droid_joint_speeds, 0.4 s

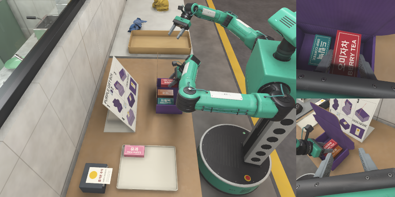R joints 84 62 -62 103 -68 62 -22, 627 -239 1126, 38 72 -58, 88 -47 0, 60. L joints 93 13 -99 105 -125 91 106, 598 -22 905, 58 12 -80, 20 -98 0, 56. Torso joints 554. Base. Camera 479 960 1801, 18 -66 -73, -97 -25 -1

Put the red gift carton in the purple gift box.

[0.00, 0.00, 0.00, 0.00, 0.00, 0.00, 0.00, 0.45, -0.05, 0.00, -0.04, -0.03, -0.05, -0.04, 0.00, 0.56, 0.000, 0.000, 0.000, 0.000]
